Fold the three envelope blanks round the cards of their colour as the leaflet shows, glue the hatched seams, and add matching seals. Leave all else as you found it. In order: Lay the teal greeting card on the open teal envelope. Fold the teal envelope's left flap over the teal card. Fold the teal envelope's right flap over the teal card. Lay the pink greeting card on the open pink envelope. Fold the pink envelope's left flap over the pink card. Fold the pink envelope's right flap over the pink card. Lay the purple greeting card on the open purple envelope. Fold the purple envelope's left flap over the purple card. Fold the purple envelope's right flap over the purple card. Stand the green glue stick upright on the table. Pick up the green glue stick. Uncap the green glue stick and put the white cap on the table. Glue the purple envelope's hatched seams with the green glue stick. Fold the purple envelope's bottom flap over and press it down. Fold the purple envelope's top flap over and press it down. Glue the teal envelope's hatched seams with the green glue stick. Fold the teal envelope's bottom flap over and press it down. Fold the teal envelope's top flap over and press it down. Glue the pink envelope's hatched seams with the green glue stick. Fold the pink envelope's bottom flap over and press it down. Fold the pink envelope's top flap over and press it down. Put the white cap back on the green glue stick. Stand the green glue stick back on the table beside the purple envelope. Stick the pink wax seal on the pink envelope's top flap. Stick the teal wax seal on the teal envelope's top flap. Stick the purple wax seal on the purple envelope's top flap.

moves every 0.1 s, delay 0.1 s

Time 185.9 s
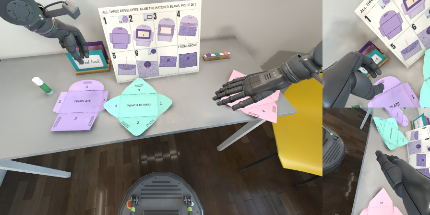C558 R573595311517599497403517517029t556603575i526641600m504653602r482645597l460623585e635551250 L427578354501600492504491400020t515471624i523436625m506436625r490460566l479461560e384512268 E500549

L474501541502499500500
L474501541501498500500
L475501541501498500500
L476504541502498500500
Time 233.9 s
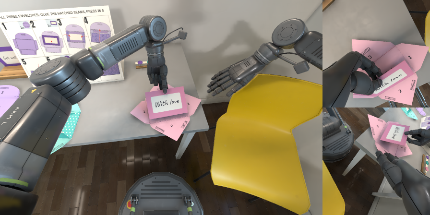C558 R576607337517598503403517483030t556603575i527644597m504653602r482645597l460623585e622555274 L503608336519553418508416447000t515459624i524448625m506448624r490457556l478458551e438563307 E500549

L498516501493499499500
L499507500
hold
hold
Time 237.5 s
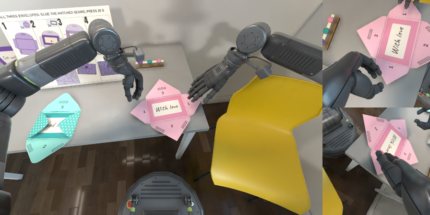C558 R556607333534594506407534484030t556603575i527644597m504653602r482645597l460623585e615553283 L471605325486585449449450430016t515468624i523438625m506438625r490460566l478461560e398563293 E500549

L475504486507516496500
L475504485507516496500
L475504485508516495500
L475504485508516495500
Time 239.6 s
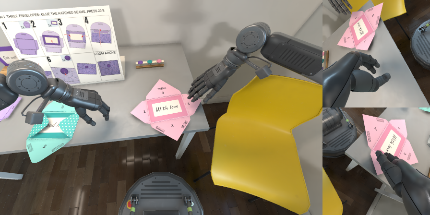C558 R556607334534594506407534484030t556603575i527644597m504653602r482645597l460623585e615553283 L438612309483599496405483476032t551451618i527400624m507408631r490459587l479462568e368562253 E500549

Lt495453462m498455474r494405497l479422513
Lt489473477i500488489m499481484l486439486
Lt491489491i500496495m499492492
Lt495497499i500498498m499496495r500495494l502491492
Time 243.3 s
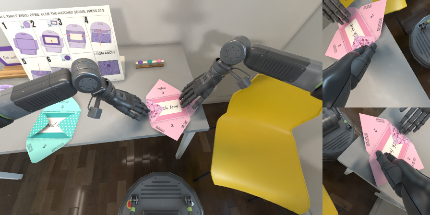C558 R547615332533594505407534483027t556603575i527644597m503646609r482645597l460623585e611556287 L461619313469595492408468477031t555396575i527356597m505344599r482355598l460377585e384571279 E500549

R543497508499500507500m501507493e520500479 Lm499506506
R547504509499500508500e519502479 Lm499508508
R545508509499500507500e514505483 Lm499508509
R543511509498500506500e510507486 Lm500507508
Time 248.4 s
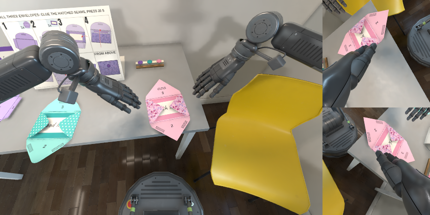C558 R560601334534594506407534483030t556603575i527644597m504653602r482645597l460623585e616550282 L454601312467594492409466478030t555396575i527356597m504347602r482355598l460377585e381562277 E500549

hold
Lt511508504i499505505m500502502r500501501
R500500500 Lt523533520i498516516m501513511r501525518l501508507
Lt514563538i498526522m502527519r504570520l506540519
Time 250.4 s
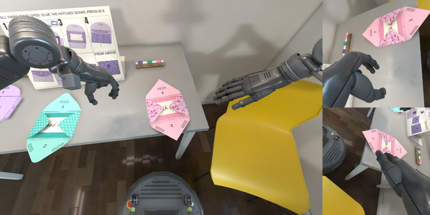C558 R573595311517598497403517516030t556603575i527644597m504653602r482645597l460623585e634551251 L450592317479597485430475433044t515480625i523420626m506424625r490460566l479461560e376559273 E500549

L495488505503483498500t500497500i500512500m500505500
L495488505503483498500t500496500i500505500m500504500
L495488505503482498500t500500499i500502500m500501500
L494488505504482498500t500494498i500501499m500503499r500500499
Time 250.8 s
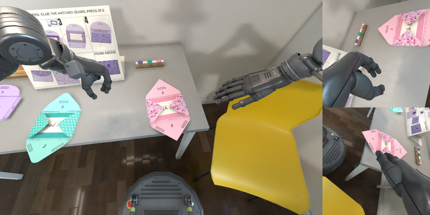C558 R573595311517599497403517516030t556603575i527644597m504653602r482645597l460623585e634550251 L449587320486598485449480416025t515474625i523433626m506434625r490460566l479461560e375556271 E500549

L494488505504483498500t500498500i500503500m500501500r501500500
R500499499 L494487505503483498500t500497500i500502500m500502500r501500500
L495487505503482498500t500495499i500503499m500503499r500500498l500500498
L495488505503482498500t500501500i500501500m501500500r499500500l500501500
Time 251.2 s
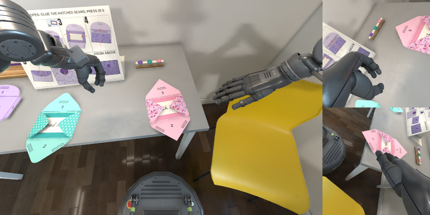C558 R573595311517598497403517516030t556603575i527644597m504653602r482645597l460623585e634550251 L447582322493599487472486405020t515470624i523435625m506436625r491460566l479461559e375554271 E500549

L495488504503483498500m500499500l500500501
L495489504503484498500i500499501l500500501
L497492502502490499500r500500501
hold
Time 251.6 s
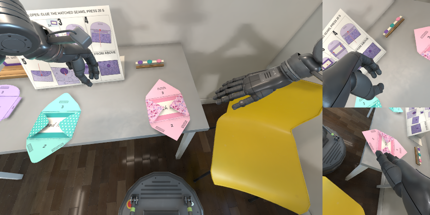C558 R573595311517598497403517516030t556603575i527644597m504653602r482645597l460623585e634550251 L445578325499600491497491400019t515470624i523436625m506436625r490460566l479461560e376553273 E500549

L499499499
L499500499500500500500
hold
B500503500
B500509500
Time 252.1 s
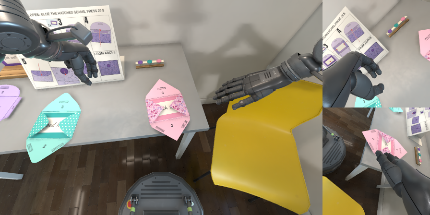C558 R573595311517598497403517516030t556603575i527644597m504653602r482645597l460623585e634550251 L444577325500600491500491400020t515471624i523436626m506436625r490460566l478461560e376552273 E500549

B500516499
B501523499
B501530500
B501536500
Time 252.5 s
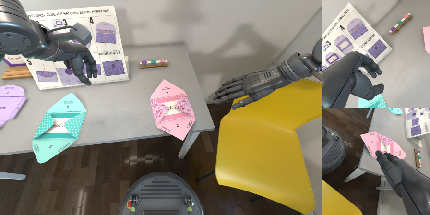C558 R572595311517599497403517516030t556603575i527644597m504653602r482645597l460623585e635550251 L444577325500600491500491400020t515471624i523436626m506436625r490460566l478461560e377553273 E500549

B501541499
B501546499
B501552499
B502556499
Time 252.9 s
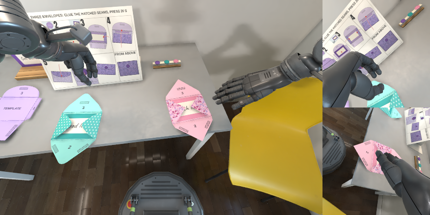C558 R573595311517599497403517516030t556603575i527644597m504653602r482645597l460623585e636550251 L444577325500600491500491400020t515471624i523436626m506436625r490460566l478461560e378552273 E500549

B502560498
B502564498
B501567499
B501570499
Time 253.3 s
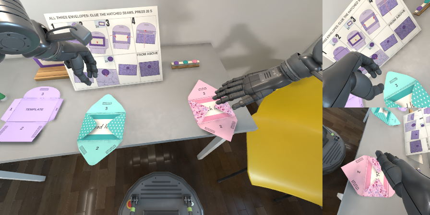C558 R573595311517599497403517516030t556603575i527644597m504653602r482645597l460623585e638550251 L444577325500600491500491400020t515471624i523436626m506436625r490460566l478461560e380552273 E500549

B502571498
B502573498
B502572499
B502573499
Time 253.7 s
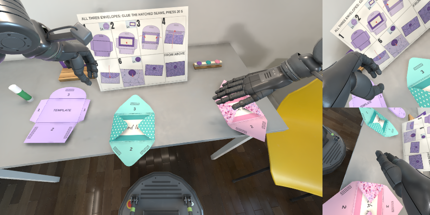C558 R573595311517598497403517516030t556603575i527644597m504653602r482645597l460623585e638550250 L444577325500600491500491400020t515471624i523436626m506436625r490460566l478461560e380552273 E500549

B502572498
B502572498
B502569499
B502567499
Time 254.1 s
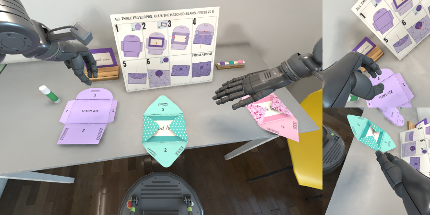C558 R573595311517598497403517516030t556603575i527644597m504653602r482645597l460623585e638551251 L444577325500600491500491400020t515471624i523436626m506436625r490460566l478461560e380552273 E500549

B501564499
B501561498
B501556499
B502551499
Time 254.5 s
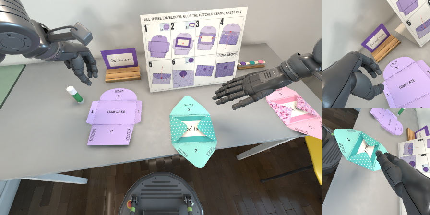C558 R573595311517598497403517516030t556603575i527644597m504653602r482645597l460623585e638551251 L444577325500600491500491400020t515471624i523436626m506436625r490460566l478461560e380552273 E500549

B502546499
B501541499
B500534499
B500528499
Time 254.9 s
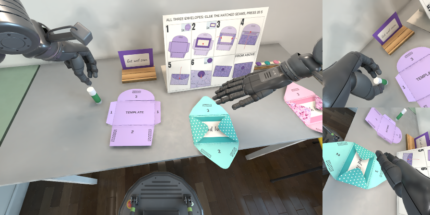C558 R573595311517598496403518516030t556603575i527644597m504653602r482645597l460623585e637550250 L445577325500600491500491400020t515471624i523436626m506436625r490460566l478461560e379552273 E500549

B501522499
B501515500
B500509500
hold
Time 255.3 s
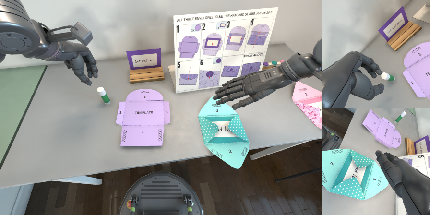C558 R573595311517598497403518516030t556603575i527644597m504653602r482645597l460623585e635550250 L445577325500600491500491400020t515471624i523436626m506436625r490460566l478461560e378552273 E500549

hold
hold
hold
hold
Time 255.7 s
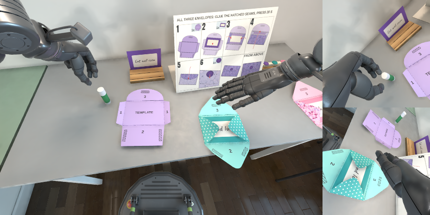C558 R573595311517599497403517516030t556603575i527644597m504653602r482645597l460623585e634550251 L444577325500600491500491400020t515471624i523436626m506436625r490460566l478461560e376552273 E500549

hold
hold
hold
L511500517
L522500536501499500500
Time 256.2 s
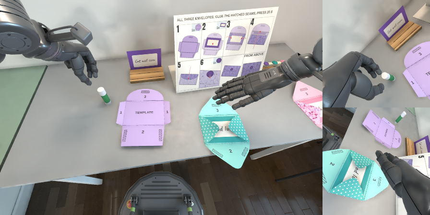C558 R573595311517598497403517516030t556603575i527644597m504653602r482645597l460623585e634550251 L444577325500600491500491400020t515471624i523436626m506436625r490460566l478461560e376552273 E500549

L527501544
L527501545501499500500
L526501544501498499500
L526500542e533496527
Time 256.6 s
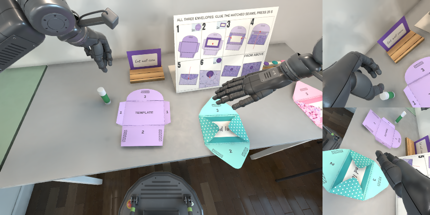C558 R573595311517598496403517516030t556603575i527644597m504653602r482645597l460623585e634550250 L455578342500600491501491400020t515471624i523436626m506436625r490460566l478461560e388553287 E500549

L526500543502499500500
L526500543502499500500
L526501544
L526500544502498500500
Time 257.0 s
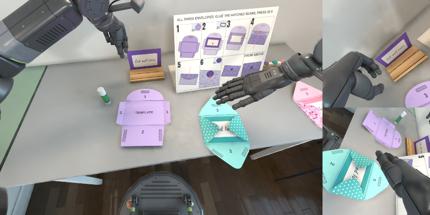C558 R573595311517598497403517516030t556603575i527644597m504653602r482645597l460623585e634550250 L466578361500600491503491400020t515471624i523436626m506436625r490460566l478461560e404552298 E500549

L526500544
L524503543502499499500
L517517537
L508528529502499500500
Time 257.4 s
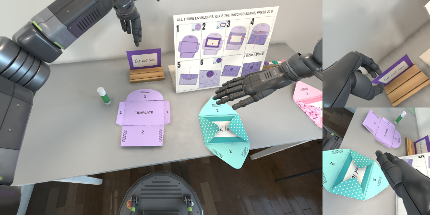C558 R573595311517598497403517516030t556603575i527644597m504653602r482645597l460623585e634550250 L477580380501600492505492400020t515471624i523436626m506436625r490460566l478461560e423550306 E500549

L502522516
L500507505e504500501
hold
hold
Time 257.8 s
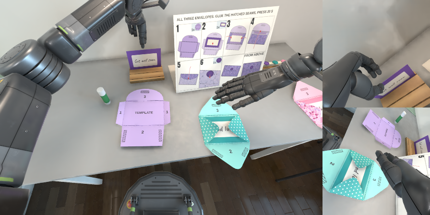C558 R573595311517598497403517516030t556603575i527644597m504653602r482645597l460623585e634550250 L480588388501600493506493400020t515471624i523436626m506436625r490460566l478461560e430553307 E500549

L499507499
L498516498500500499500
L498520497
L499518497
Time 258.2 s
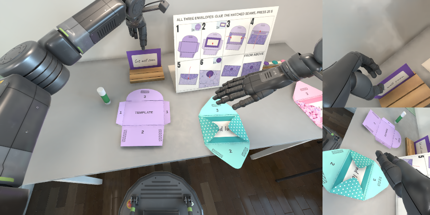C558 R573595311517599497403517516030t556603575i527644597m504653602r482645597l460623585e634550250 L480591388501600493506493400020t515471624i523436626m506436625r490460566l478461560e429554307 E500549

L500510498
L499503499
hold
hold
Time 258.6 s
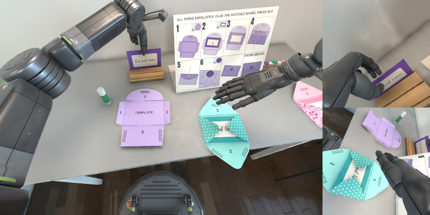C558 R573595311517599497403517516030t556603575i527644597m504653602r482645597l460623585e634550250 L480597388501600493506493400020t515471624i523436626m506436625r490460566l478461560e428557307 E500549

Lt500495500i500506500m500504500
hold
Li500506499m500505500
Lt500496500i500506499m500505500
Lt500497500i500505500m500505500
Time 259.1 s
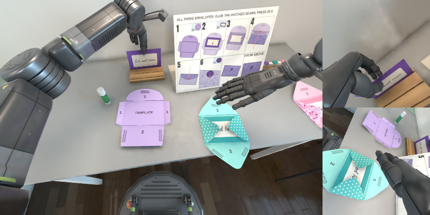C558 R573595311517599497403517516030t556603575i527644597m504653602r482645597l460623585e634550250 L480597388501600493506493400010t515466624i523442625m506440625r490460566l478461560e428557307 E500549

Lt500496500m500505500
Lt500496500i500504500m500505500
Lt500496500i500504500m500505500
Lt500496500
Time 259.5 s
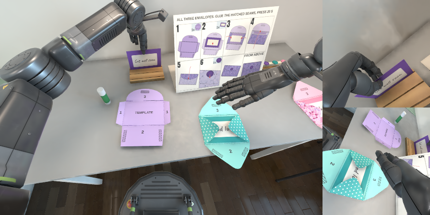C558 R573595311517599497403517516030t556603575i527644597m504653602r482645597l460623585e634550250 L480597388501600493506493400000t515462624i524447626m506447625r490460566l478461560e428557307 E500549

Lt500498499i500502499m500500499
Lt500494497i499503498m500501498r500500498l500500499
Lt501490496i498505498m500503498r500500497l501500497
Lt501489496m500504498
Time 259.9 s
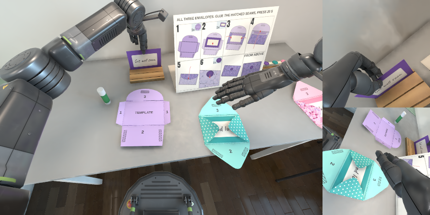C558 R573595311517599497403517516030t556603575i527644597m504653602r482645597l460623585e634550250 L480597388501600493506493400000t515461624i524448625m506448624r490460565l478461559e428557307 E500549

Lt501491497i499506498r500500497l501499497
Lt501491497r500500497l501499498
Li499506497l500500498
Lr500500497l500500498
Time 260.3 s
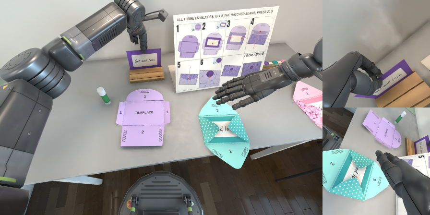C558 R573595311517599497403517516030t556603575i527644597m504653602r482645597l460623585e634550250 L480597388501600493506493400000t515460624i524448626m506449624r490460561l479460555e428557307 E500549

R488503501500499500500 L499491499
R469511506500496500500 L499476501r500499497l500499498
R455517509500494500500 L499462500
R450520509501493500500 L498456494498501499500r500499498l500499498
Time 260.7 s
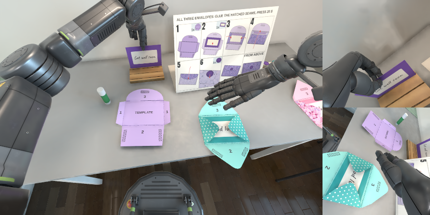C558 R564598313517599497402517512030t556603575i527644597m504653602r482645597l460623585e632551255 L480590388501600494506494400000t515460624i524448625m507449624r490460558l478460553e428555307 E500549

R451519509501493500500e478507541 L498467480494502499500
R451518509501494500500e475506541 L500487463490502499500e486493496
R462514507501495500500 L501503451488503500500m499504498r500499499l500499499
R481506502 L500508448487503499500
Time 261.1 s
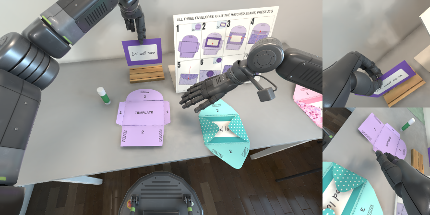C558 R544607317518598499402518503030t556603575i527644597m504653602r482645597l460623585e623554273 L480580377502599484503483401000t515460624i524448625m507449624r490459557l478459552e426549307 E500549

L501509447486503499500
L502509446486503499500r499498499
L502509446486504499500e485510494
L501510447486504499500e485508494
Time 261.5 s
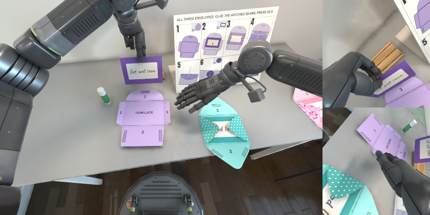C558 R541608318517598500402517502030t556603575i527644597m504653602r482645597l460623585e620555277 L481584354502594465498465406000t515460624i524448625m506449624r490457556l478458551e418554304 E500549

L501510447486503499500e484501494
L501511447486503499500e483496493
L501508458489503499500e487493494
L500503478
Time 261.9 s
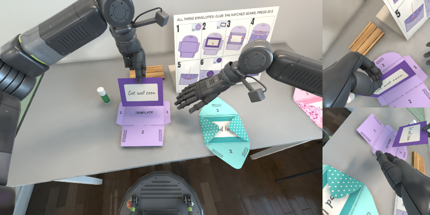C558 R542608318517598500402517502030t556603575i527644597m504653602r482645597l460623585e621556276 L481588331501586448493449414000t515460624i524448625m506449624r489457556l478458551e411554301 E500549

hold
L500500499499500500500
hold
hold
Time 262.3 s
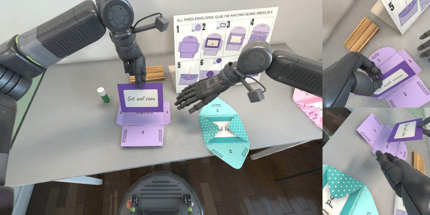C558 R542608318517598500402517502030t556603575i527644597m504653602r482645597l460623585e620556277 L481589329501584446492446416000t515460624i524448625m506449624r489457556l478458551e409553301 E500549

L500510501493499501500
L500521503487499501500
L499527505484499502500
L499526504485499502500
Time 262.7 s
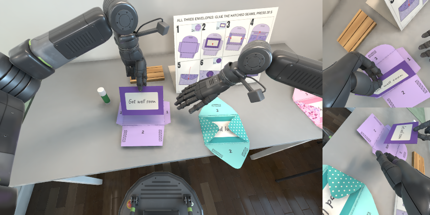C558 R542608318517598500402517502030t556603575i527644597m504653602r482645597l460623585e620556277 L482595329501576436494436424000t515460624i524448625m506449624r489457556l478458551e412556302 E500549

L500525503485499502500e515507505
L499525503485499502500e516502506
L499525504486499501500e519506506
L499525504487499501500
